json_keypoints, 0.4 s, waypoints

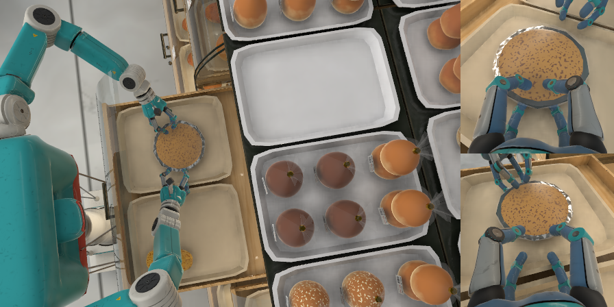R 388 106 53, 18 77 -61, 59 -58 -56, 53, tips 0 -33 123, 33 0 123, 0 33 123, -33 0 123. L 382 279 34, 34 -68 -65, -43 -73 53, 35, tips 0 20 119, 20 0 117, 0 -28 123, -30 0 123. Camera 530 -70 1310, 4 17 -98, 99 -17 1
{"right": {"points": [366.3, 13.2, 126.3, 366.6, 126.9, 73.4, 409.7, 84.7, 32.9], "thumb": [0.0, -33.0, 123.1], "index": [33.1, 0.0, 123.2], "middle": [0.0, 33.1, 123.2], "ring": [-33.1, 0.0, 123.2]}, "left": {"points": [341.2, 360.5, 112.4, 370.4, 259.3, 48.7, 394.1, 299.5, 19.5], "thumb": [0.0, 20.0, 119.2], "index": [19.9, 0.0, 117.2], "middle": [0.0, -28.4, 123.2], "ring": [-30.4, 0.0, 123.4]}}

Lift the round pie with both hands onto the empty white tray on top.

{"right": {"points": [367.5, 20.6, 119.9, 367.5, 134.6, 67.7, 410.9, 92.7, 26.9], "thumb": [0.0, -33.0, 123.4], "index": [33.3, 0.0, 123.5], "middle": [0.0, 33.3, 123.5], "ring": [-33.3, 0.0, 123.5]}, "left": {"points": [343.0, 361.3, 111.9, 367.9, 256.5, 48.8, 396.4, 307.5, 12.7], "thumb": [0.0, 33.1, 123.2], "index": [32.9, 0.0, 123.2], "middle": [0.0, -32.7, 123.3], "ring": [-32.2, 0.0, 123.5]}}
